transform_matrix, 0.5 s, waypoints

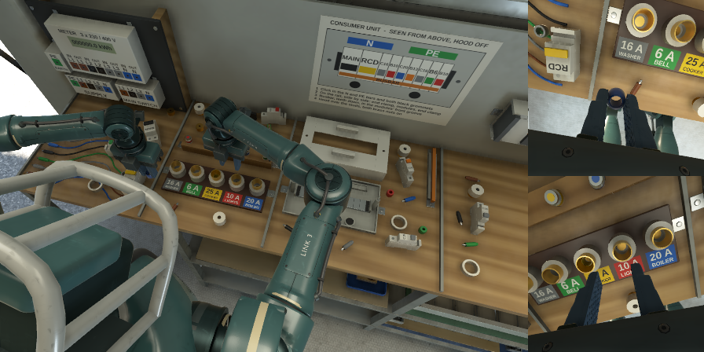R 505 -13 130, 1 0 -100, -11 -99 0, 35. L 417 188 143, 1 0 -100, 0 -100 0, 19. Base. Camera 26 -244 943, 49 14 -86, 25 -97 -1
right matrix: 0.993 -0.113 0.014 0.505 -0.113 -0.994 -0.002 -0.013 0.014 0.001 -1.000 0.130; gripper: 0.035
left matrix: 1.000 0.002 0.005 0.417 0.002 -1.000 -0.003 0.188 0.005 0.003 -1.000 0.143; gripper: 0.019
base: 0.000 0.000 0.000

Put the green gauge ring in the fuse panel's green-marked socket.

right matrix: 0.949 -0.315 0.008 0.503 -0.315 -0.949 -0.008 -0.189 0.010 0.006 -1.000 0.131
left matrix: 1.000 0.002 0.005 0.458 0.002 -1.000 -0.002 0.061 0.005 0.002 -1.000 0.143; gripper: 0.000
